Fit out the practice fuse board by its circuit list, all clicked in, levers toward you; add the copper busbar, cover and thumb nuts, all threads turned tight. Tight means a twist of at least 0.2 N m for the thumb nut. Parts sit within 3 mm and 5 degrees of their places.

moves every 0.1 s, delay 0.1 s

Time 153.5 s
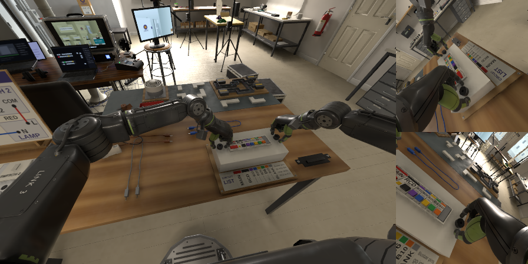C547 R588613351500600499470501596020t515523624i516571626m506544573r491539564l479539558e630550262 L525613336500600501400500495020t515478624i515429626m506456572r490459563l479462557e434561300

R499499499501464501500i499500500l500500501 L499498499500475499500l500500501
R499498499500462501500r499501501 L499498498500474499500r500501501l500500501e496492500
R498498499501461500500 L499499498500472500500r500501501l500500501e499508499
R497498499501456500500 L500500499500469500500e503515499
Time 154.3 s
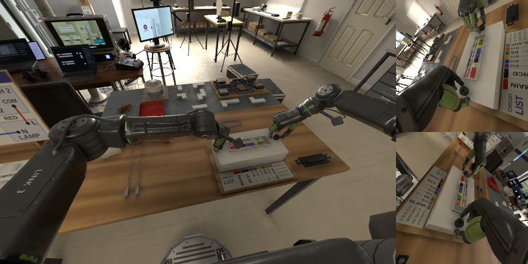C547 R588613350500600500400500493020t515523624i515571626m506543574r490540566l478539560e622550281 L524614336500600500446500416020t515478624i515429626m506456574r490460566l479461559e433560300

R499499498500444500500 L499499499500460500500
R499499498500444499500e460497540 L499499499500460500500e535501501
R499500498501444499500 L500499498500460500500
R500498499501447499500 L499498498500462500500
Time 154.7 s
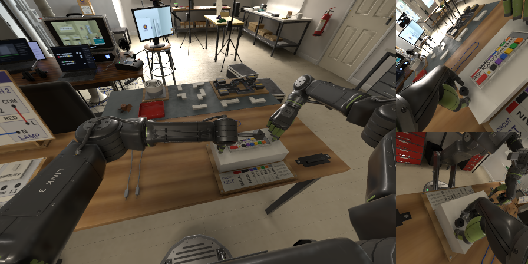C547 R588614350499600500430499429020t515523624i515571626m506543574r490540566l478539560e607550299 L524614336500600500495500400020t515478624i515429626m506456574r490460566l479461559e445561300

R500499498500454499500e478496515 L499499498500468500500
R500499498500466499500 L500499498500476500500
R499498498500483499500
L499499499500497501500
